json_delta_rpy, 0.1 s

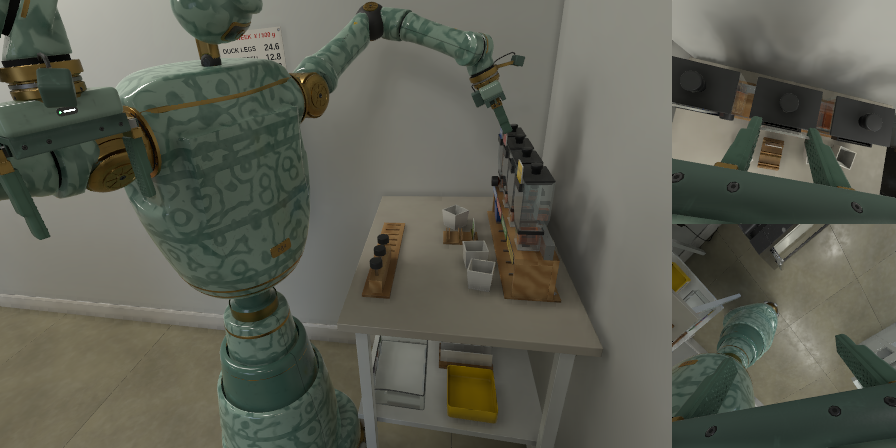R 249 -341 456, 0 0 -100, 0 -100 0, 110. L 435 576 336, 39 16 -91, 39 -92 1, 49. Base. Camera 730 -490 610, -58 68 -45, 79 61 -10

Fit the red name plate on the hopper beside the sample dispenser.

{"left": {"position": {"x": 1.3, "y": 0.2, "z": -2.2}, "rotation": {"roll": 0.5, "pitch": -0.3, "yaw": 0.0}, "grip": 0.41}}
